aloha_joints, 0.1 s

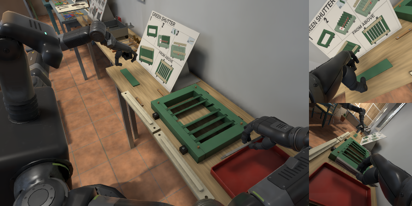R joints 100 38 -53 42 117 -102 -77, 627 -284 103, 0 29 -96, -1 96 29, 4, tips 15 38 124, 23 57 125, 6 56 125, -10 41 59, -22 41 53. L joints 119 84 -87 114 79 -73 32, 505 399 83, 0 0 -100, -100 -1 0, 32, tips 16 -14 108, 16 -79 109, 6 -44 74, -10 -40 66, -22 -39 60. Torso joints 125. Base. Camera 222 -463 592, 34 67 -66, 87 -49 -5
[2.075, 1.461, -1.526, 1.983, 1.378, -1.266, 0.563, 0.34, 0.016, -0.014, 0.108, 0.016, -0.079, 0.109, 0.006, -0.044, 0.074, -0.010, -0.040, 0.066, -0.022, -0.039, 0.060, 1.739, 0.669, -0.933, 0.738, 2.049, -1.786, -1.338, 0.04, 0.015, 0.038, 0.124, 0.023, 0.057, 0.125, 0.006, 0.056, 0.125, -0.010, 0.041, 0.059, -0.022, 0.041, 0.053, 0.125, 0.000, 0.000, 0.000]

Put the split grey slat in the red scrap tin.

[2.075, 1.461, -1.526, 1.983, 1.378, -1.266, 0.563, 0.34, 0.016, -0.014, 0.108, 0.016, -0.080, 0.109, 0.006, -0.044, 0.075, -0.010, -0.040, 0.067, -0.021, -0.039, 0.060, 1.780, 0.654, -0.941, 0.621, 2.011, -1.852, -1.413, 0.00, 0.015, 0.044, 0.123, 0.023, 0.054, 0.124, 0.006, 0.052, 0.124, -0.010, 0.042, 0.058, -0.022, 0.041, 0.053, 0.125, 0.000, 0.000, 0.000]
